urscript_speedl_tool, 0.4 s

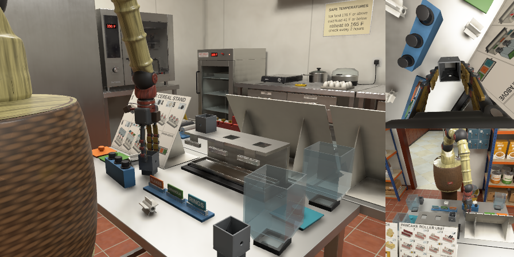R -169 360 1057, -1 100 0, 34 1 94, 55. Base. Camera 435, 0 24 97, 100 2 0

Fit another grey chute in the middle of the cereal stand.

speedl(in_tool([-0.001, 0.000, -0.013, 0.00, 0.00, 0.00]), a=5)
rq_move(168)
set_base([0.000, 0.000, 0.000])
